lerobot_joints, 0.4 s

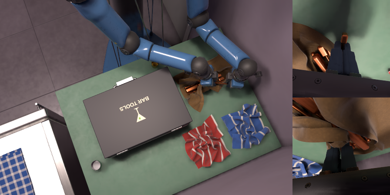R joints -49 20 76 5 -68 -14, 449 235 41, 25 40 -88, -88 47 -3, 9. L joints 14 10 96 2 -105 -132, 488 310 47, 2 -4 -100, 88 -47 4, 5. Torso joints 687. Base. Camera 674 -210 1339, -21 8 -97, 37 93 0
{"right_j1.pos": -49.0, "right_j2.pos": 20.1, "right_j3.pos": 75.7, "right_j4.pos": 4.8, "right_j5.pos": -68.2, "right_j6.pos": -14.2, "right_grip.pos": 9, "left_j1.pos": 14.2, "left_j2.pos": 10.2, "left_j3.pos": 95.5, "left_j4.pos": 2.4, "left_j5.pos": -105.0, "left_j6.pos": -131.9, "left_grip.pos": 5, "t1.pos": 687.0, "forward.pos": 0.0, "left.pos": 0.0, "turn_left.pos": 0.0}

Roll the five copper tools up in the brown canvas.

{"right_j1.pos": -49.4, "right_j2.pos": 21.6, "right_j3.pos": 75.5, "right_j4.pos": 2.3, "right_j5.pos": -78.0, "right_j6.pos": -13.1, "right_grip.pos": 9, "left_j1.pos": 14.3, "left_j2.pos": 10.3, "left_j3.pos": 95.4, "left_j4.pos": 2.4, "left_j5.pos": -105.1, "left_j6.pos": -131.7, "left_grip.pos": 0, "t1.pos": 687.0, "forward.pos": 0.2, "left.pos": 0.0, "turn_left.pos": 0.0}
